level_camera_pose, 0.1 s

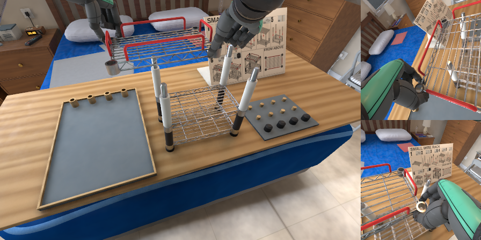R 79 182 399, -37 90 22, 50 0 87, 9, tips 15 30 124, 15 63 125, 7 45 63, -10 43 56, -22 41 51. L -182 184 461, 10 99 -7, -50 -1 -87, 10, tips 15 -29 124, 15 -62 125, 6 -45 63, -11 -43 56, -22 -42 51. Base. Head 6 39. Camera 681, -1 73 68, 100 1 0
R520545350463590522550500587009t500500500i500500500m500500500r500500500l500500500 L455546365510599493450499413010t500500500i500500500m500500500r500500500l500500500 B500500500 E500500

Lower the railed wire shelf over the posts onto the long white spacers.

R534546348463590522550500587000t504519494i503481493 L469546364511599493450499413000t501482494i503517494r500501500l501500500
